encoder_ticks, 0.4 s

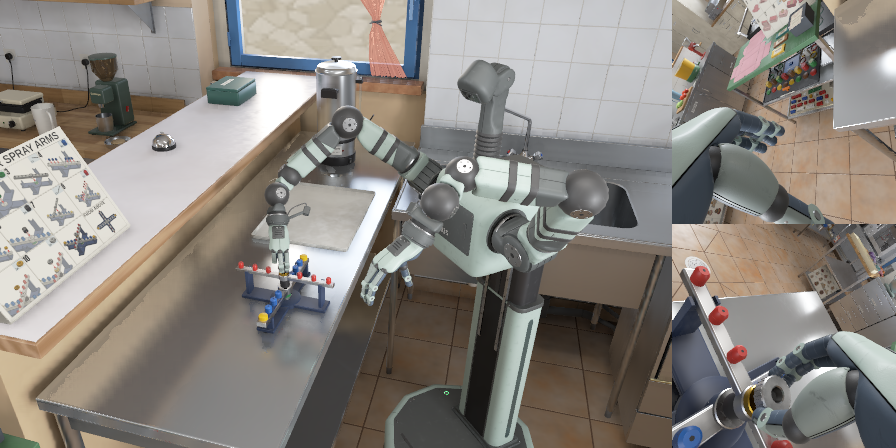R joints 135 20 -7 90 -35 -35 -66, 533 -227 127, -1 0 -100, 36 93 0, 26, tips 12 19 104, 20 57 105, 6 58 105, -8 34 53. L joints 167 39 38 103 60 -24 -34, 494 267 355, 0 0 -100, -100 0 0, 81, tips 13 10 103, 18 -89 104, 3 -89 105, -11 -90 102. Torso joints 730. Base. Camera 975 1040 1005, -38 -79 -49, -90 43 0
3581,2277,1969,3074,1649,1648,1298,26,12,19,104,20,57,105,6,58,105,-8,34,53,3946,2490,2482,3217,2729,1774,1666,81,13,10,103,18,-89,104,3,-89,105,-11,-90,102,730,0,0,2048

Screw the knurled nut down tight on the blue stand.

3704,2189,2008,3324,1952,2046,1747,11,14,35,100,19,49,103,5,50,102,-8,34,50,3945,2490,2482,3218,2729,1776,1667,81,13,10,103,18,-89,104,3,-89,105,-11,-90,102,730,0,0,2048
